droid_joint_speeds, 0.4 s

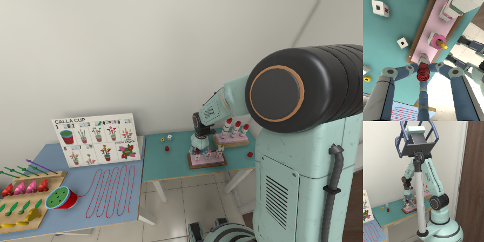R joints -9 18 121 -3 33 -164, 389 61 915, 0 0 -100, -100 9 0, 24, tips 0 -20 146, 18 10 146, -17 10 146. Torso joints 272. Base. Camera 53 199 1523, 69 -9 -72, -13 -99 0

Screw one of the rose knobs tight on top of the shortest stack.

[0.00, 0.00, 0.00, 0.01, 0.01, 0.53, 0.94, 0.000, 0.004, -0.002, -0.006, -0.003, -0.003, 0.006, -0.003, -0.003, 0.000, 0.000, 0.000, 0.000]
